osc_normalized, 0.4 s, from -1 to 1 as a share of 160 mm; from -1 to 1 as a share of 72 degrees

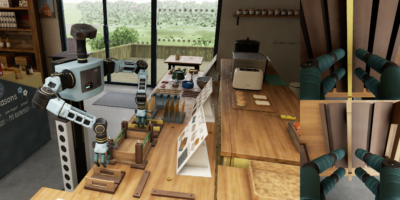R 464 -339 874, 0 0 -100, 25 -97 0, 15, tips 19 -16 131, 19 16 131, -19 16 131, -19 -16 131. L 349 248 826, 0 0 -100, 25 -97 0, 16, tips 19 16 131, 19 -16 131, -19 -16 131, -19 16 131. Base. Camera 1259 -1248 1676, -46 82 -35, 87 49 0

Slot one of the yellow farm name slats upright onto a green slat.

[0.000, 0.000, 0.000, 0.000, 0.000, 0.000, 0.72, 0.000, 0.000, 0.000, 0.000, 0.000, 0.000, 0.000, 0.000, 0.000, 0.000, 0.000, 0.000, -0.001, 0.001, -0.006, 0.000, 0.000, 0.000, 0.81, 0.000, -0.023, -0.001, 0.000, 0.031, 0.000, 0.000, 0.031, 0.000, 0.000, -0.024, 0.007, 0.000, 0.000, 0.000]
